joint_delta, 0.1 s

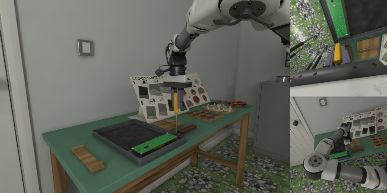R joints -54 108 91 121 74 80 -126, 646 -53 160, -1 -1 -100, 87 -50 0, 19. Torso joints 606. Base. Camera 529 595 299, 36 -92 -16, -93 -37 -2

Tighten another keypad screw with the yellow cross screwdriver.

R504505512500504491443491 B500500500
